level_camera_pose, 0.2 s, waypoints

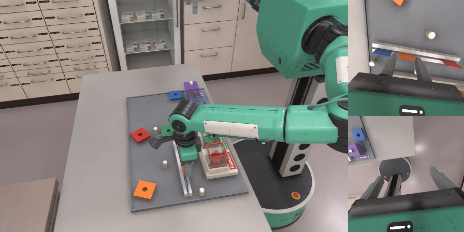R 65 399 1198, 0 100 0, -19 0 98, 110. L 14 669 523, 0 100 -1, -16 1 99, 44. Base. Camera 716, -2 66 75, 100 3 0
R516600550500600500481500598110 L504667381500600499484501599044 B500500500

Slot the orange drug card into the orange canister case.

L504667381500600500484500599030
